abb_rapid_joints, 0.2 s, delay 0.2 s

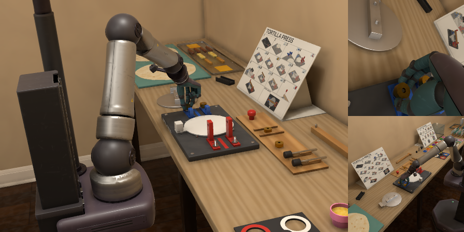R joints -61 31 -9 90 -4 23 14, 407 485 51, 0 0 -100, 71 70 0, 22, tips 15 27 125, 24 65 125, 6 65 125, -10 41 66, -21 39 60. Torso joints 581. Base. Camera -16 -1067 682, 21 90 -39, 96 -26 -7
MoveAbsJ [-61.5,31.1,-9.0,89.7,-4.3,23.2,14.0], vmax, fine, tool0;
g_MoveTo 22.4;
Set_thumb [15.1,27.5,125.2];
Set_index [23.8,65.1,125.5];
Set_middle [6.3,64.5,125.4];
Set_ring [-9.6,40.6,65.7];
Set_little [-21.0,39.2,59.9];
Set_torso [580.6];
Set_base [0.0,0.0,0.0];

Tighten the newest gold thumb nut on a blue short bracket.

MoveAbsJ [-83.7,38.0,-33.7,84.5,-9.0,36.0,52.1], vmax, fine, tool0;
g_MoveTo 3.9;
Set_thumb [17.1,53.5,115.6];
Set_index [21.8,53.9,122.1];
Set_middle [5.3,54.5,120.4];
Set_ring [-9.6,40.6,61.0];
Set_little [-20.1,39.3,55.3];
Set_base [0.1,0.1,0.0];
